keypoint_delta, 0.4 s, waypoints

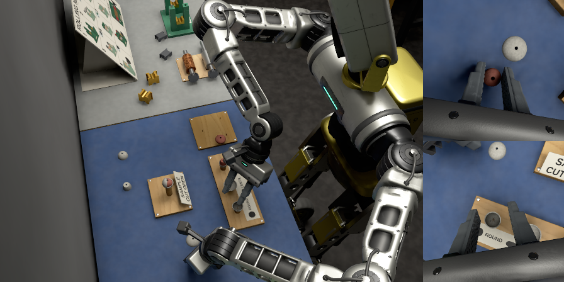R 56 1018 555, -34 87 -37, -73 0 68, 38. L -37 1089 427, -31 91 29, 68 0 73, 23. Base. Camera 1119, 0 82 58, 100 0 0

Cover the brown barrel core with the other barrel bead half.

R389467526507504506510504496 L538434548498501497504501503 B500500500
